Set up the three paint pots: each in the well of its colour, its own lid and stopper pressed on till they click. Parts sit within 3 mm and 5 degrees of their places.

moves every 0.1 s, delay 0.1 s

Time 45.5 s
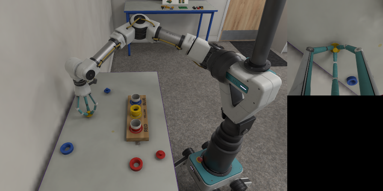C541 R422683423500600500535500406012t500488699i510506699m489507699e495582474

R505494499m517490493
R512487499t500514495i482490492
R524479499i482489492
R538474498i481489492m518489492
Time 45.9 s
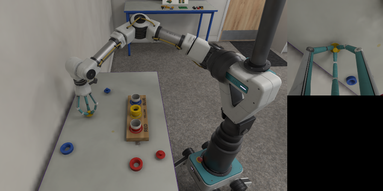C541 R424682423500600500535500406012t500488699i510506699m489507699e496581475

R549474497
R555475497t500515495m519489492
R557476497i480488491e521492531
R557477497t500516494i479488490m520488491
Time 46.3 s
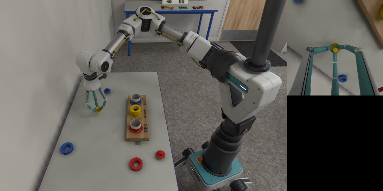C541 R439673422499600500535500406012t500489699i510506699m489507699e502575485

R557477497
R557477496
R557478496
R557479497
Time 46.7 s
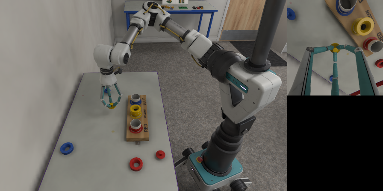C541 R459665422499600500535500406011t500489699i510506699m489507699e510572496

R557483497
R557488497e516504520
R549497497
R535508498
